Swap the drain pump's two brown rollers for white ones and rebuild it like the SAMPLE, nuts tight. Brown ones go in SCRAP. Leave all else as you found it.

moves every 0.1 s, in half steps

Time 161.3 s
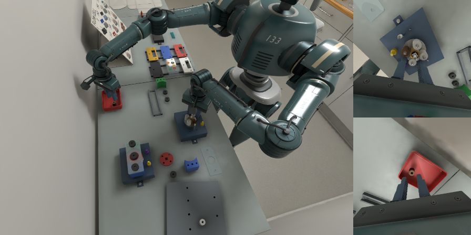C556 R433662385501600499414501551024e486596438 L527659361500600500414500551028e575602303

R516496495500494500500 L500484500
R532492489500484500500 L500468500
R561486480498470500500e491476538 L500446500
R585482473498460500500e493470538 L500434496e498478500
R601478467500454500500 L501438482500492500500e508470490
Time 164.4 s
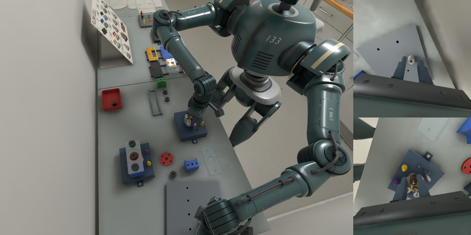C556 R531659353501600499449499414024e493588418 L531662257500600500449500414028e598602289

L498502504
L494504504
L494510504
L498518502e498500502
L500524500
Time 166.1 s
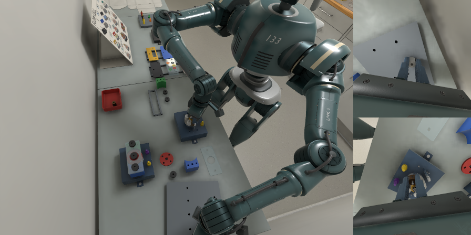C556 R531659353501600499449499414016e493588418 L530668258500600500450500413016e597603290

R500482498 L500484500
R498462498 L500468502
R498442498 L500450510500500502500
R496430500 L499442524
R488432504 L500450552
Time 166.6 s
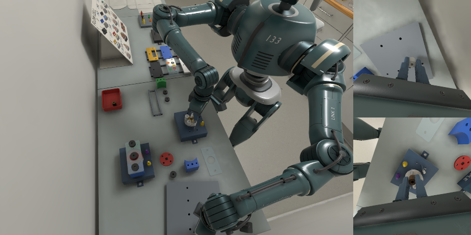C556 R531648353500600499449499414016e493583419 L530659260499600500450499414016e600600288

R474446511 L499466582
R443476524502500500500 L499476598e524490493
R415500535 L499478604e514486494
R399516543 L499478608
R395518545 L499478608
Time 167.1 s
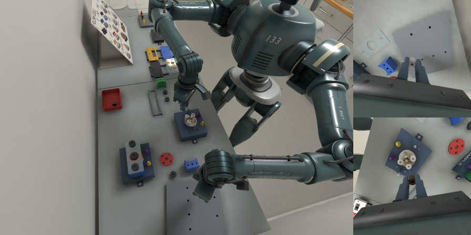C556 R514642360501600500449500414016e488581431 L530651285499600500450499414016e605597287

R395516543 L499476606
R395518543 L499478606
R395518543e488508554 L499478606502500500500
R395518545e492504548 L499478606
R395516545e495508544 L499478606
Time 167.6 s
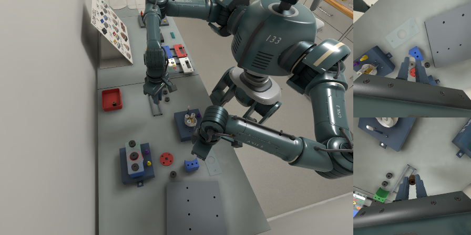C556 R486647371501600499449500414016e484584446 L529645313499600500450500413016e600596288

R395516543 L499480606e460490515
R395516543 L499478606
R395518545 L499482606
R395518545 L499486606
R395516543 L499490600
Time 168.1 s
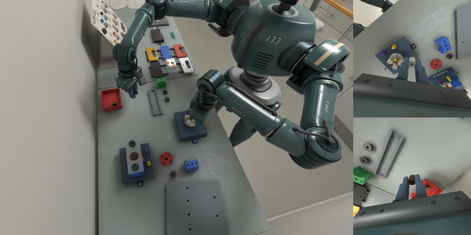C556 R458651382501600499449500414016e483588453 L529640341500600500450500414016e587594294

R395516543 L500510576
R399518543502500500500 L498530550
R411524537 L499540524
R429530526 L500536508
R458536515 L502522500
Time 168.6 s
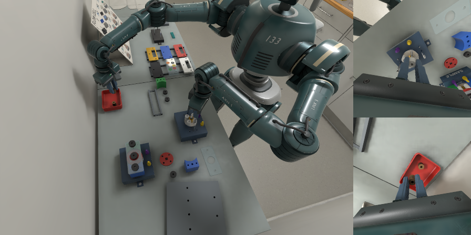C556 R433657392501600500449501414016e484593447 L529647353500600500450500413016e580597299

R482538503 L500508498
R496524500
hold
hold
hold
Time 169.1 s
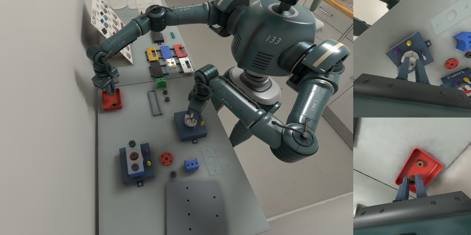C556 R431662393501600500449500414016e484596445 L529648353500600500450500414016e580598299

R500500498
R500510500 L500504500500498500500
R500526502 L502514500500496500500
R500538502 L502522502
R502542500 L502526502e502508500
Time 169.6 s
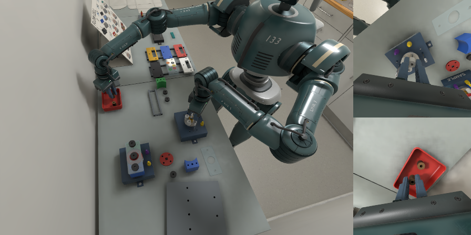C556 R431668393501600500449500414016e484599444 L529651354500600500451500413016e580599299

R500534500498500502500 L500522500e502506500
Le502500498
R500504500 L500504500
hold
hold
R500500500
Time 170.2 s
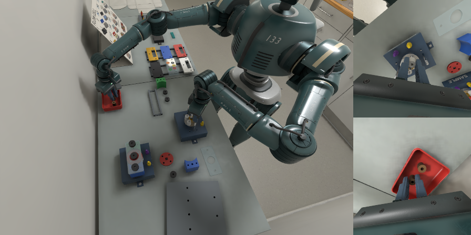C556 R431671393500600499449499414016e485600444 L529653353500600500451500413016e580600299

R500500500500500500520
hold
hold
hold
R500498500 L500502500
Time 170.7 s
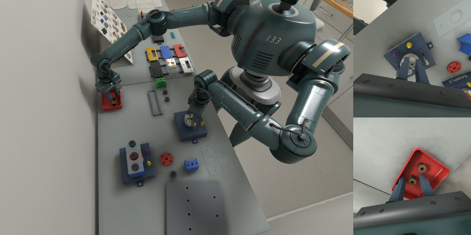C556 R431671393500600499449499414036e485600444 L529653353500600500451500413016e580600299

R500486500 L500512500
R502470502 L500524500
R508452504500504500500 L500528500
R520446509500508500500 L500524500
R545458521500518500500 L500514500
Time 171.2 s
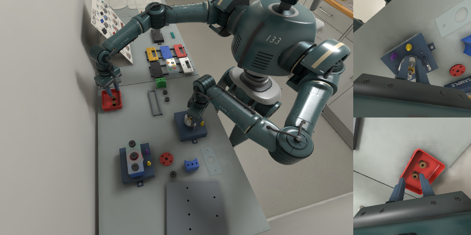C556 R434661394500600499446499416036e484595449 L529659353500600500451500413016e581602299

R571476534500528498500
R589488543500534498500
R595492545500538498500
R597492545500538498500
R597492545500538498500e519484579
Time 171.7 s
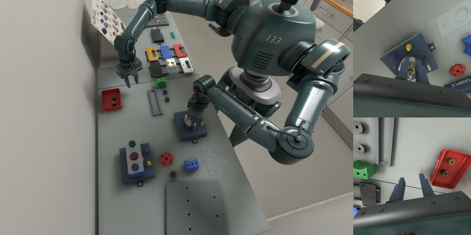C556 R457657406500600499422499437036e485591473 L529659353500600500451500413016e581603299

R599492545500538498500
R599492545500538498500
R597492545500538498500
R593494543500538498500
R579502537500532498500
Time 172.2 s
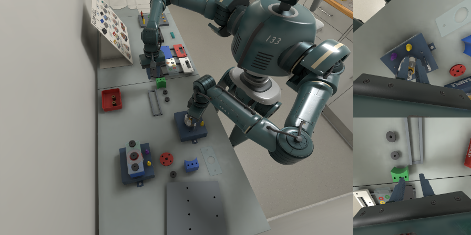C556 R482655418500600499406499467036e492589491 L529659353500600500451500413016e581603299

R559514528500524498500
R533528517500514498500
R514532506
R504522500
hold
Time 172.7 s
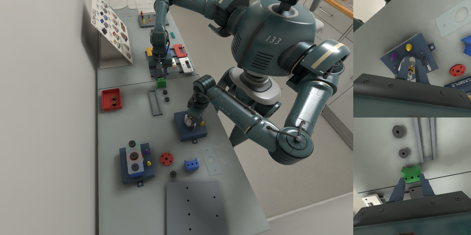C556 R488661421500600499403500475036e494592495 L529659353500600500451500413016e581603299

hold
hold
R500500500500500500524
hold
hold
hold
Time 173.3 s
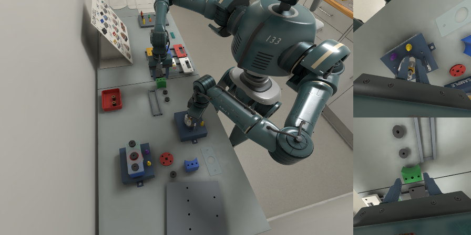C556 R488661421500600499403500475060e494592495 L529659353500600500451500413016e581603299

hold
hold
R498506502
R500518502502502500500
R500528502e494500494
R500530500
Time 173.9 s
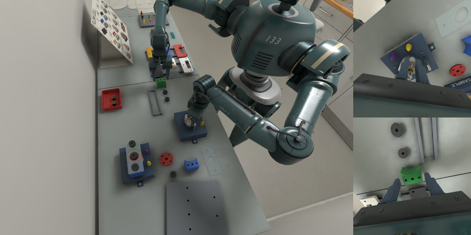C556 R488664421500600500403500476060e493592495 L529659353500600500451500413016e581603299

R500524500
hold
hold
hold
R498500500500500500460 L500502500500500500512
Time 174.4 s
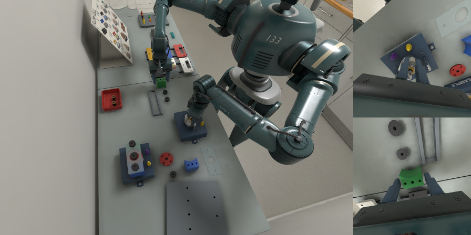C556 R488667421500600500403500476060e493593494 L529659353500600500451500413016e581602299

R498500500500500500460
R500500500500500500460
R500500500500500500460
R500500500500500500490
R500500500500500500490
R500492500500500500490 L500492500
R500476500 L500476500
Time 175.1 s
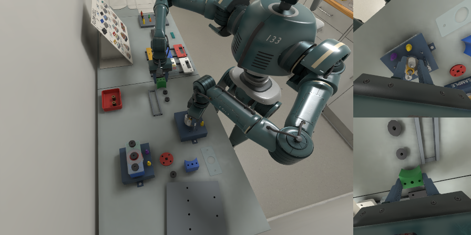C556 R488667421500600500403500476049e493593494 L529658353500600500451500413028e581602299

R504456494 L500456500
R511438484 L500438500
R521434465 L498436490500504500500
R538444439 L497446472500512500500
R549454420e466472425 L494470444500526500500
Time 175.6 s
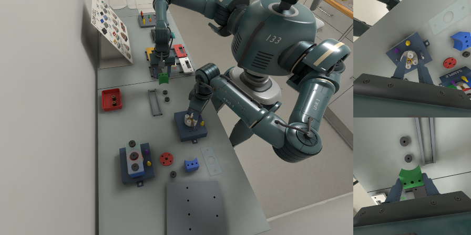C556 R493653414500600500403500476049e491589489 L529644351500600500448500415028e581596297

R555458412 L489492416500540500500
R555456412 L487512400500550500500e543498475
R555456412498500498500 L485520393500554500500
R553458414 L485530395500556500500
R553462414 L485538397500556500500
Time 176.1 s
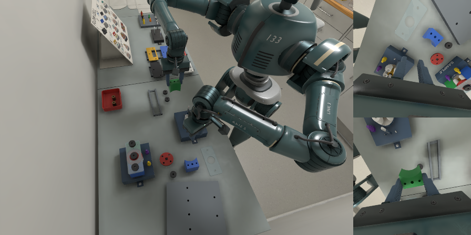C556 R507642391501600500403501475049e484581463 L525647326500600501417500444028e592596291

R555462412 L487542404498552500500
R557466410 L491548418498544500500
R551478418 L492550442498532500500
R540496433 L495546472500518500500
R527514457 L498532492
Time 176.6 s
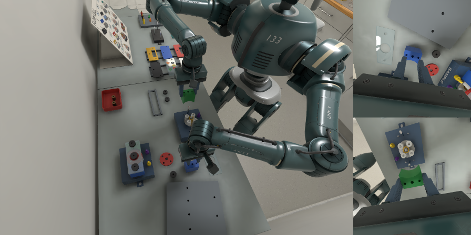C556 R521635370501600500403501475049e487577438 L523659308500600501403501475028e596601290

R515528478
R504526494
R500514500500498502500
hold
hold
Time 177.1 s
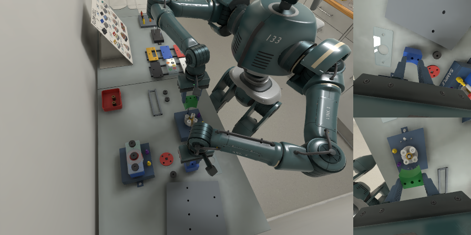C556 R523640367501600500403500475049e488579434 L523661308500600501403500476028e596602290

L500500500
R500502500
R498508500498502500500
R498514500
R500520500
R502524500
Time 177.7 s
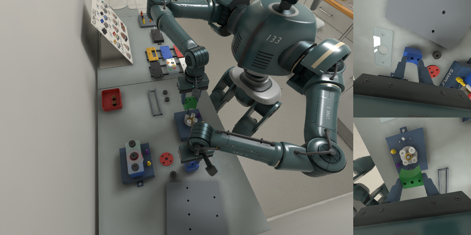C556 R523642367500600499403500476049e487580434 L523661308500600501403500475028e596602290

R500526500
R500518500
R500508500
hold
hold
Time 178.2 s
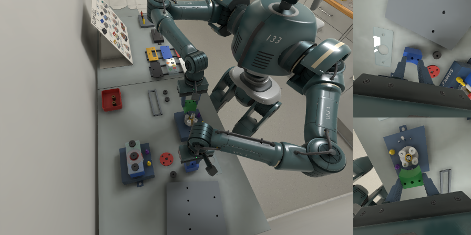C556 R523646367500600499403500476049e487583434 L523661308500600501403500475028e596602290

L500500500500500500531
hold
hold
hold
hold
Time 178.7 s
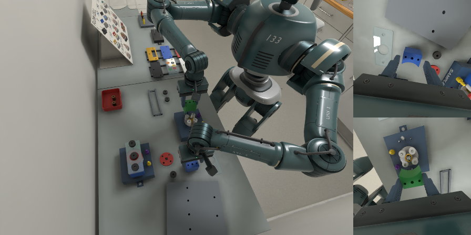C556 R523646367500600499403500476049e487583434 L523661308500600501403500475059e596602290

hold
R500504500 L500502500
R500522500 L500512500
R500540500e500514496 L502524500
R500544500 L500532500498502500500e498508502
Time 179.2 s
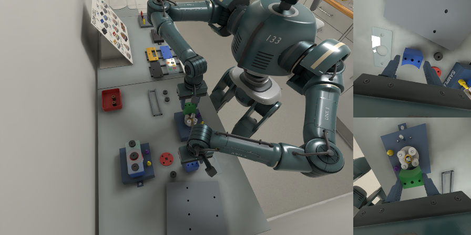C556 R523652367500600499403500476049e487584433 L523664308500600501403500476059e596603290

R500538500 L500530500
R500530500 L500518500
R500522500
R500510500
hold
hold
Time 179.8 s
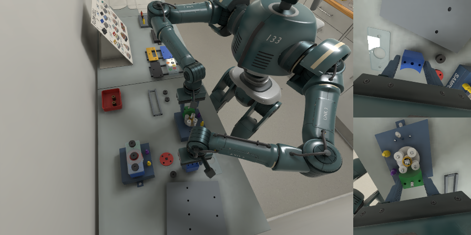C556 R523657367500600499403500476049e487587433 L523667308500600500403500476059e596604291

R500504500500500500510 L500500500500500500460
L500500500500500500460
L500500500500500500460
L500500500500500500490
L500500500500500502490
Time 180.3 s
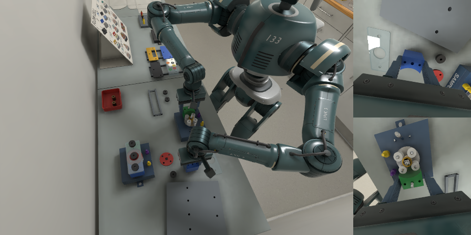C556 R523658367501600499403500476059e487588433 L523667308500600500403500476049e596604291

L500500500500500500490
R500490500 L500490500
R500474500 L500476500502500500500
R502452500 L500452506
R500432500 L501428516
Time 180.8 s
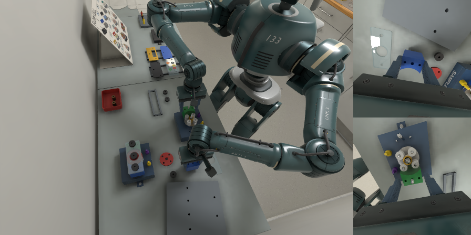C556 R523653367500600499403500476059e487585433 L523662308500600501403500476049e596602290

R487438516 L503416536500498500500
R467462539 L506418558
R448492560 L508424576e482466505
R436518576 L507426582e472464511
R431542580 L509436588e467468515
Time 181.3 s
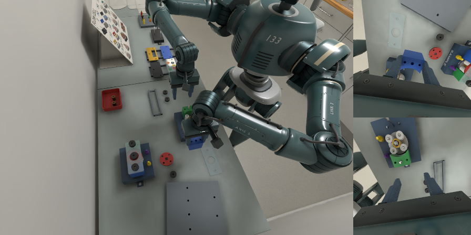C556 R513645378500600499403500476059e484582448 L525641324499600500403499476049e592593291

R436562576 L509450596500498500500e459474521
R442574566 L509470592
R450582558502498500500 L508494576
R463576543 L506516550
R479560523 L503528526
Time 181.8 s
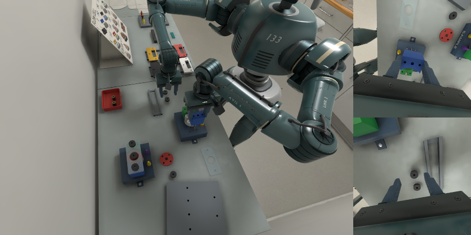C556 R498664394501600499403500475059e484591467 L527636344499600500403499475049e584590296

R494536508 L502526508
R500516500 L500514500
hold
hold
hold
L498504502
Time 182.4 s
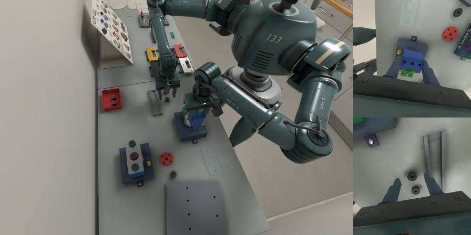C556 R498669395500600499403500475059e484593467 L527639345500600500403500475049e583592296

L498512502500502498500
L498520502
L500522500
L500524500
L500522500
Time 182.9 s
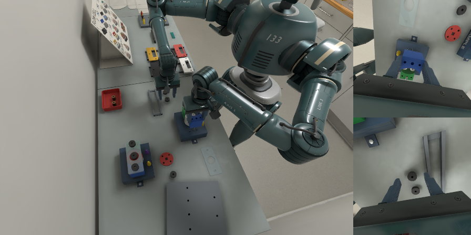C556 R498669395500600499403500475059e484593467 L526644346500600500403500476049e583595296

L500514500
L500504500
hold
hold
L500520500
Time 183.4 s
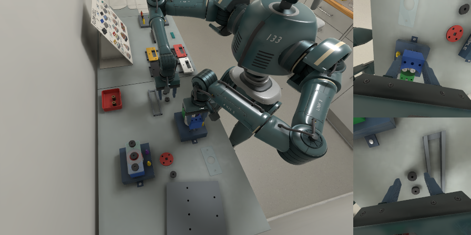C556 R498669395500600499403500475059e484593467 L526646346500600500403500476049e583596297

L500540500
L500548500
L500540500
L500530502
L502520500
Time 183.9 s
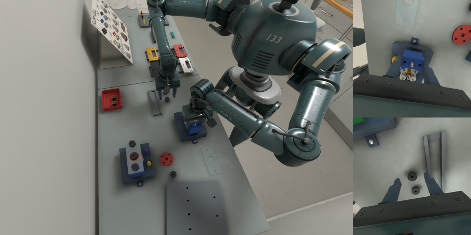C556 R498669395500600499403500475059e484593467 L526657346500600500403501475049e583601297

L502510500
hold
L500502500
Le500494498
hold
hold
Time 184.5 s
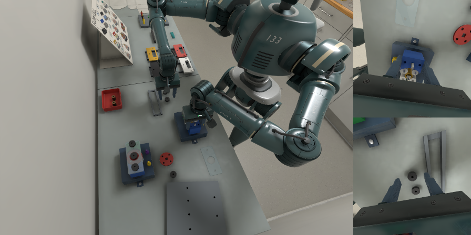C556 R498669395500600499403500475059e484594467 L527657346500600500403500475049e583601297

L500502500500500500519
hold
hold
hold
L500496500
